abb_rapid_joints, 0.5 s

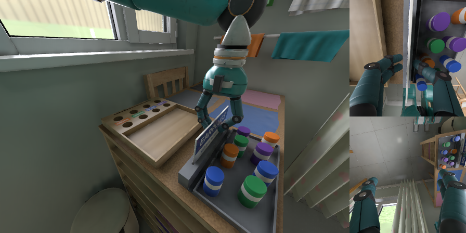R joints 118 74 -70 88 -64 114 137, 428 -270 465, 0 0 -100, 0 100 0, 126, tips 0 -75 146, 12 74 147, -12 74 147. L joints 84 59 -82 109 -94 76 -16, 425 173 96, 0 0 -100, 10 -99 0, 20, tips 0 19 145, 12 -19 146, -12 -18 147. Torso joints 481. Base. Head 46 31. Camera 171 64 278, 59 61 -52, 72 -70 0
T_ROB_R: MoveAbsJ [117.7,73.8,-70.3,88.2,-64.1,113.9,136.8], vmax, fine, tool0;
T_ROB_R: g_MoveTo 126.1;
T_ROB_R: Set_thumb [0.0,-74.9,145.6];
T_ROB_R: Set_index [11.5,73.6,146.7];
T_ROB_R: Set_middle [-11.5,73.6,146.7];
T_ROB_L: MoveAbsJ [84.1,59.1,-82.5,108.9,-94.0,75.7,-16.0], vmax, fine, tool0;
T_ROB_L: g_MoveTo 20.4;
T_ROB_L: Set_thumb [0.0,19.2,145.4];
T_ROB_L: Set_index [11.5,-18.5,146.5];
T_ROB_L: Set_middle [-11.5,-18.0,146.9];
Set_torso [480.7];
Set_base [0.0,0.0,0.0];
Set_head [45.8,31.5];

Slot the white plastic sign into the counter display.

T_ROB_L: g_MoveTo 1.5;
T_ROB_L: Set_thumb [0.0,9.5,145.4];
T_ROB_L: Set_index [11.5,-9.1,146.5];
T_ROB_L: Set_middle [-11.5,-6.9,147.0];
Set_base [0.0,0.1,0.0];
